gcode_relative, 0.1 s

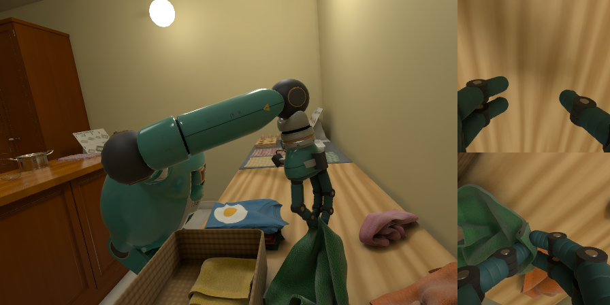R 552 -415 923, 16 0 -99, 66 74 11, 0, tips 0 -12 145, 12 4 147, -12 3 147. L 532 267 917, 2 -15 -99, 100 -2 3, 50, tips 0 34 145, 12 -33 147, -12 -33 147. Base. Camera 512 -887 1156, -24 95 -18, 97 22 -12

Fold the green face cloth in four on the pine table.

T1 G91 G1 X2.6 Y-1.5 Z14.3 A-0.3 B-1.4 C3.5 S0.0
T2 G91 G1 X-0.9 Y-0.6 Z2.3 A-1.4 B-0.5 C0.0 S49.9
